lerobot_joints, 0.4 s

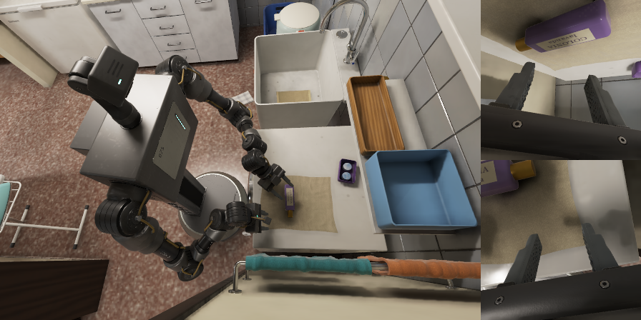R joints 13 21 -45 128 32 -102 10, 452 -161 62, 46 7 -88, 15 -99 0, 50. L joints 29 11 -55 111 -21 -78 47, 522 -26 92, 67 -31 -68, 54 83 14, 61. Torso joints 817. Base. Camera 486 -294 1042, -18 37 -91, 98 17 -12
{"right_j1.pos": 13.4, "right_j2.pos": 20.8, "right_j3.pos": -45.3, "right_j4.pos": 128.0, "right_j5.pos": 32.3, "right_j6.pos": -101.9, "right_j7.pos": 9.9, "right_grip.pos": 45, "left_j1.pos": 29.5, "left_j2.pos": 11.1, "left_j3.pos": -55.0, "left_j4.pos": 111.4, "left_j5.pos": -21.1, "left_j6.pos": -77.9, "left_j7.pos": 47.0, "left_grip.pos": 56, "t1.pos": 817.3, "forward.pos": 0.0, "left.pos": 0.0, "turn_left.pos": 0.0}

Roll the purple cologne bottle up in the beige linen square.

{"right_j1.pos": 13.3, "right_j2.pos": 20.7, "right_j3.pos": -45.3, "right_j4.pos": 127.9, "right_j5.pos": 32.3, "right_j6.pos": -101.7, "right_j7.pos": 9.8, "right_grip.pos": 45, "left_j1.pos": 19.9, "left_j2.pos": 9.0, "left_j3.pos": -55.0, "left_j4.pos": 119.9, "left_j5.pos": 0.9, "left_j6.pos": -100.2, "left_j7.pos": 40.0, "left_grip.pos": 56, "t1.pos": 818.1, "forward.pos": 0.1, "left.pos": 0.0, "turn_left.pos": 0.0}
